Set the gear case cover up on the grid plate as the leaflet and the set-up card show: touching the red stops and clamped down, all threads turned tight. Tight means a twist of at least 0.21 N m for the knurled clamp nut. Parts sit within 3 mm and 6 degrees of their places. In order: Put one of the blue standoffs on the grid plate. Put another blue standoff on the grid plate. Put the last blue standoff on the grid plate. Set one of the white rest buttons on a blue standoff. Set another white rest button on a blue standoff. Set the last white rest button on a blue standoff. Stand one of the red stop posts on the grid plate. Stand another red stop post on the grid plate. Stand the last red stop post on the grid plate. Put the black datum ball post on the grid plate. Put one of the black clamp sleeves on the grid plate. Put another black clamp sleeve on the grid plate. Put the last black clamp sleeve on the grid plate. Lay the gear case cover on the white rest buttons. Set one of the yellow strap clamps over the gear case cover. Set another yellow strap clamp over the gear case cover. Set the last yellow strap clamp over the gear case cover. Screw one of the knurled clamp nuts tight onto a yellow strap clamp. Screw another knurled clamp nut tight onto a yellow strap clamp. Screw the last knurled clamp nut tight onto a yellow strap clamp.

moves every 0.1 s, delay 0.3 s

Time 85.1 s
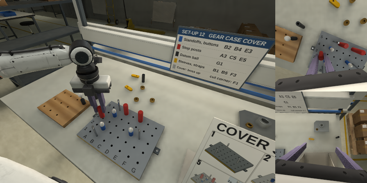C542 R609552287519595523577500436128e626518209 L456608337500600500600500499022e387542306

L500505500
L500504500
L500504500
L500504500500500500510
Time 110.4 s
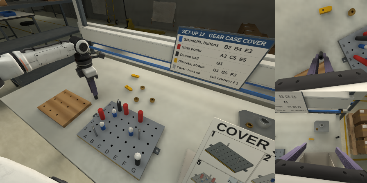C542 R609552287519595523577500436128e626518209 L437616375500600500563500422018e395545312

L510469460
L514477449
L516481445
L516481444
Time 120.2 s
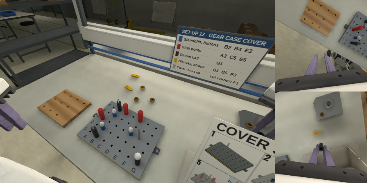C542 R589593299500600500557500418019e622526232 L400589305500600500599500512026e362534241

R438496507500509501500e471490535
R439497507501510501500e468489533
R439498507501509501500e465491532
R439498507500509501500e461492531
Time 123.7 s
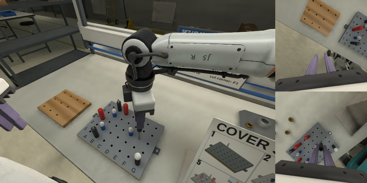C542 R499595311500600500516500401019e566520278 L400589305500600500599500512026e362534241

R500525500e498508502
R500522500
R500516500
R500510500501500500510
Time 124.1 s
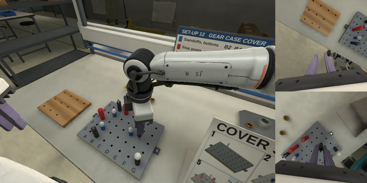C542 R499605311500600500516500401019e565524279 L400589305500600500599500512026e362534241

R500505500501500500508
hold
hold
hold
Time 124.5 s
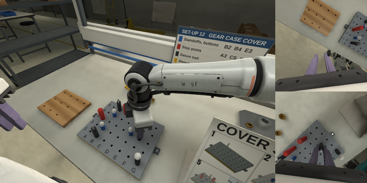C542 R499612311500600500516500401028e565527280 L400589305500600500599500512026e362534241

hold
hold
hold
R500489500
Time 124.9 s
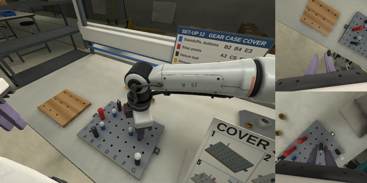C542 R499612311500600500516500401027e565527280 L400589305500600500599500512026e362534241

R501477500
R503468500
R508466501500500500535
R524477503500500498500
R540492505500500497500
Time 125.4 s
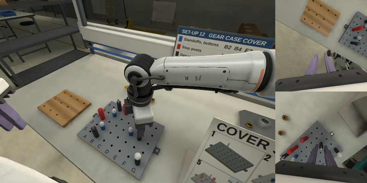C542 R499603311500600501516501401027e566523279 L400589305500600500599500512026e362534241

R553502507500500496500
R560505508500500496500
R561505508500500496500
R562505507500500495500
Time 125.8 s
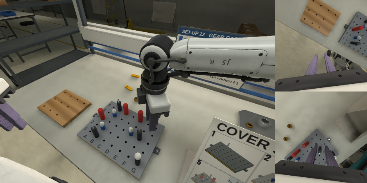C542 R515597313504600501516501401054e577519275 L400589305500600500599500512026e362534240

R562505508501501495500
R562505508501500495500e527499482
R562505508500500495500
R561504508501500495500
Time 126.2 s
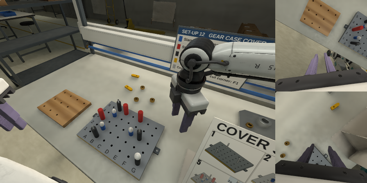C542 R543599317510599502516500401062e592520267 L400589305500600500599500512026e362534240

R561505508501500495500
R562505508501500495500
R562505508500501495500
R561504508501501495500
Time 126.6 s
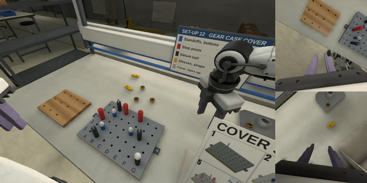C542 R570601320516599503516501401062e603521259 L400589305500600500599500512026e362534241

R562504508501500495500e512502487
R562504508501500495500
R562504508501500495500
R561505508501500495500
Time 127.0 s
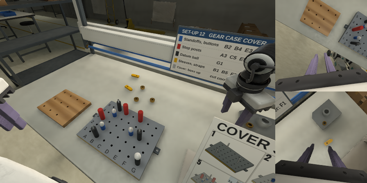C542 R597604324523597504516500401062e610523253 L400589305500600500599500512026e362534241

R561505508501500495500
R560505508501500495500
R550507507501500496500
R536510506501500497500
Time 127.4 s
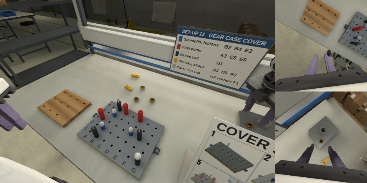C542 R624606327529596505516500401062e612527251 L400589305500600500599500512026e362534241

R519515504
R507518502
R501513501
R499504501501500499500
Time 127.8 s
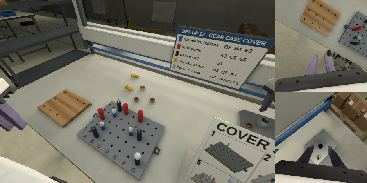C542 R641609329533594505516500401062e612531252 L400589305500600500599500512026e362534240

R499500500
hold
R500500500
hold
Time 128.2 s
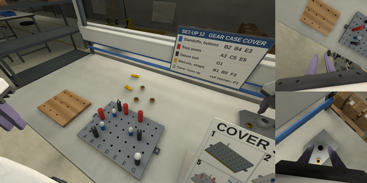C542 R641614329534594506516500401062e612534253 L400589305500600500599500512026e362534241

hold
R500509501
R500518501
R500519501
R500514500
R500507500
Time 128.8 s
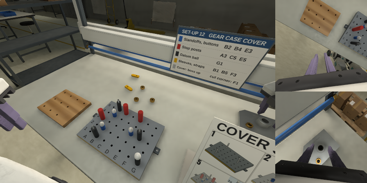C542 R641616330534594506516500401062e611536253 L400589305500600500599500512026e362534241

hold
hold
R500500500500500500460
R500500500500500500460
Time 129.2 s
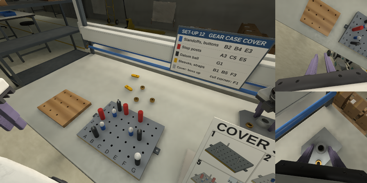C542 R641621330534594506516500401062e611538254 L400589305500600500599500512026e362534241

R500500500500500500460
hold
R500500500500500500460
R500500500500500500490
R500500500500500500490
R500500500500500500490
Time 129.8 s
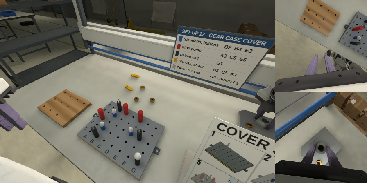C542 R641621330534594506516500401046e611538254 L400589305500600500599500512026e362534241

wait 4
R499489500
R498476500500501500500
R490461500500506500500
R478454499500512500500e493474505
R464463499501518499500
R456476497500524499500
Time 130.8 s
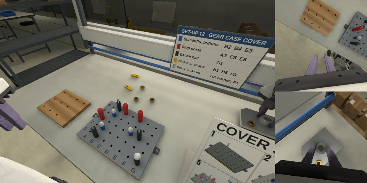C542 R640615329534594504514500401046e611536253 L400589304500600500599500512026e362534240

R452488496500526500500
R452490496500527500500
R451492495500527500500
R450492496500527500500
